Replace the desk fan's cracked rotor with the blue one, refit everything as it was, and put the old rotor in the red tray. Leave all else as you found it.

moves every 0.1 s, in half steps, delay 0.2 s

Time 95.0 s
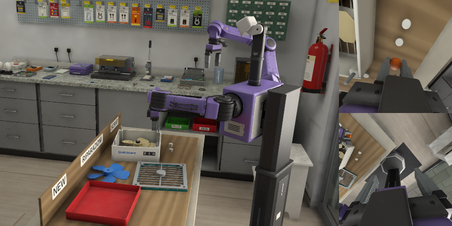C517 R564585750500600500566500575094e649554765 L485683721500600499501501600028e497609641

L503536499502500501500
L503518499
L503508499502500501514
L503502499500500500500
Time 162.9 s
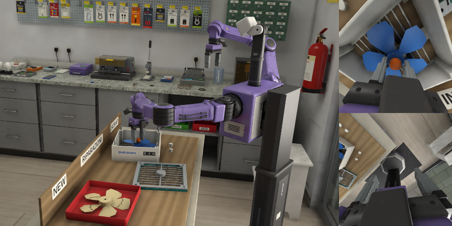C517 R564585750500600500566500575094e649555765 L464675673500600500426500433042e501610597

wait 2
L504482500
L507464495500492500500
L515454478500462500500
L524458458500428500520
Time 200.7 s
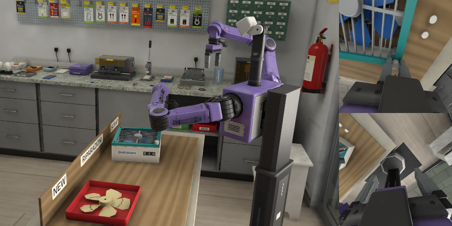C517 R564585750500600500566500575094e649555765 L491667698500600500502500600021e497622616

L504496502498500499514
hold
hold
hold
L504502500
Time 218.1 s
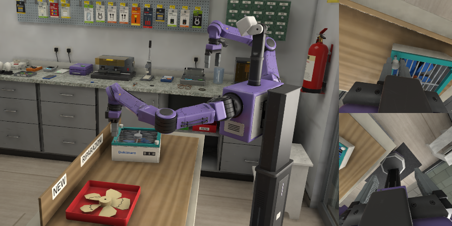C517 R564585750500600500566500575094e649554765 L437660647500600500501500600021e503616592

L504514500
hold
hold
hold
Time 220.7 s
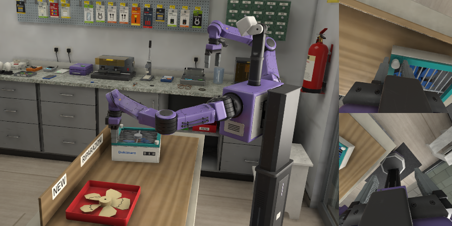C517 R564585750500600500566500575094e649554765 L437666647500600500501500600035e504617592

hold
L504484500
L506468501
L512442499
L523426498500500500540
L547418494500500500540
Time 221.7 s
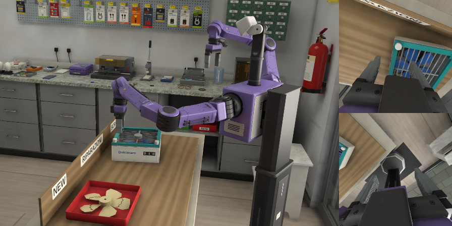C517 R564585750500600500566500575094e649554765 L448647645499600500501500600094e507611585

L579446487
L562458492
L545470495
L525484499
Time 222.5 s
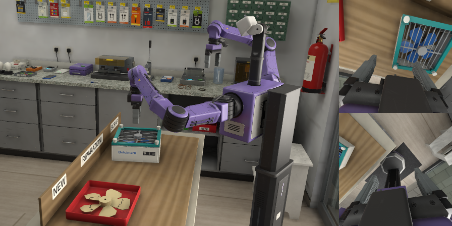C517 R564585750500600500566500575094e649554765 L465635642500600500502500600094e513608578

hold
hold
hold
hold
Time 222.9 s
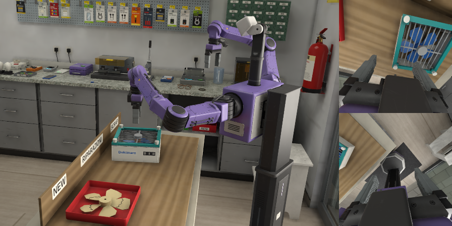C517 R564585750500600500566500575094e649554765 L465635642500600500502500600094e513608578

hold
hold
hold
hold
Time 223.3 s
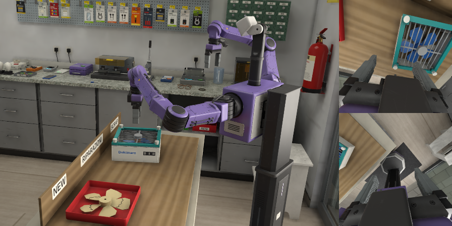C517 R564585750500600500566500575094e649554765 L465635642500600500502500600094e513608578

done
